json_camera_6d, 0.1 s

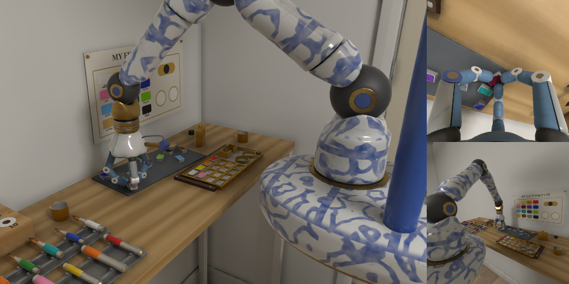R -208 109 953, -2 93 37, -60 29 -75, 17, tips 0 -18 133, 12 7 132, -14 10 133. Base. Camera 474, 1 -93 -37
{"arm": {"position": [-0.208, 0.109, 0.953], "rotation": [0.803, 0.236, -0.547, -0.595, 0.290, -0.749], "gripper": 0.017, "thumb": [0.000, -0.018, 0.133], "index": [0.012, 0.007, 0.132], "middle": [-0.014, 0.010, 0.133]}, "base": [0.000, 0.000, 0.000]}

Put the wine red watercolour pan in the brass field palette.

{"arm": {"position": [-0.197, 0.093, 0.953], "rotation": [0.766, 0.253, -0.591, -0.643, 0.276, -0.714], "gripper": 0.002, "thumb": [0.000, -0.015, 0.131], "index": [0.011, 0.006, 0.132], "middle": [-0.011, 0.006, 0.131]}, "base": [0.000, 0.000, 0.000]}
